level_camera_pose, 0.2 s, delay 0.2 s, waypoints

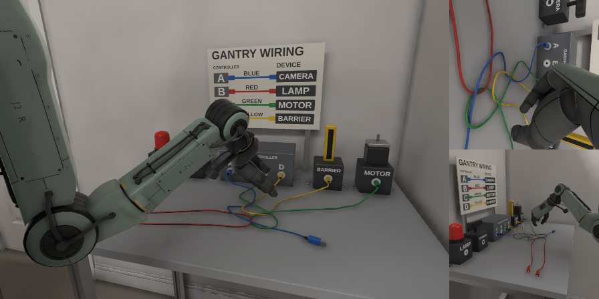R 102 309 650, 65 76 4, -28 20 94, 13, tips 19 34 148, 21 78 150, 8 53 90, -13 48 80. Base. Camera 398, -1 29 96, 100 3 0
R526577412565576504472520594013t500500500i500500500m500500500r500500500 B500500500

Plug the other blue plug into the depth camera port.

R534579401564577491500511599013
